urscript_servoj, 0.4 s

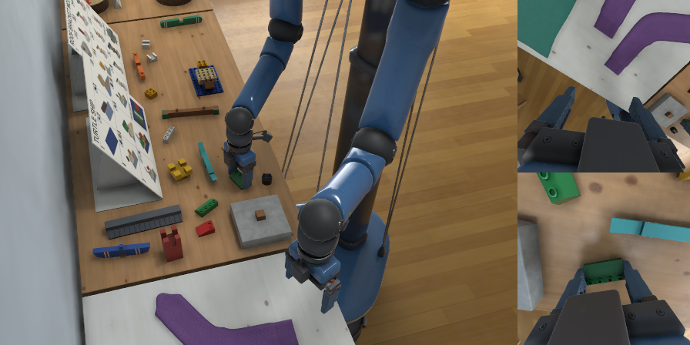R joints -24 -14 89 0 -75 27, 305 -113 20, 0 0 -100, -4 -100 0, 62. L joints 22 23 90 0 -112 -22, 527 394 262, 0 0 -100, 0 -100 0, 94. Torso joints 817. Base. Camera 1017 788 1258, -45 -52 -73, -77 64 2
servoj([-0.4275, -0.2417, 1.5550, 0.0018, -1.3106, 0.4697]) # right
rq_move(86) # right
servoj([0.3798, 0.3950, 1.5632, -0.0001, -1.9583, -0.3799]) # left
rq_move(0) # left
set_torso([0.817])
set_base([0.000, 0.000, 0.0000])

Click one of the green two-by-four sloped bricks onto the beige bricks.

servoj([-0.4173, -0.2750, 1.6889, 0.0018, -1.4109, 0.4859]) # right
rq_move(111) # right
servoj([0.3799, 0.3943, 1.5646, 0.0000, -1.9589, -0.3799]) # left
set_base([0.000, 0.000, 0.0001])
